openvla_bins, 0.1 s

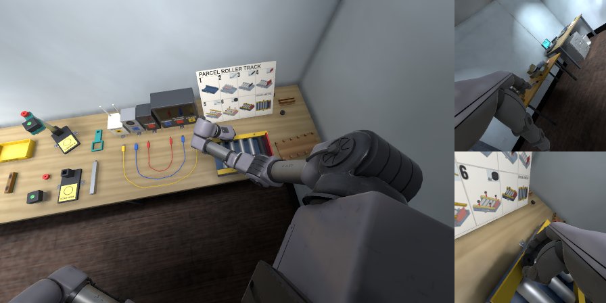R -7 -77 945, 0 37 93, 94 -32 12, 20, tips 11 27 124, 22 63 125, 5 63 125, -12 43 55, -28 40 51. L -487 558 451, 4 75 66, 36 -62 69, 96, tips 15 12 123, 26 -105 124, 5 -106 125, -16 -106 122, -40 -102 103. Base. Head -60 68. Camera 924, 0 -38 -93

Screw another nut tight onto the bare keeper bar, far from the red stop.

128 128 128 128 128 128 14 128 128 128 128 128 128 128 128 128 128 128 128 128 128 128 128 128 128 128 128 128 255 128 128 128 128 128 128 128 128 128 128 128 128 128 128 128 128 128 128 128 128
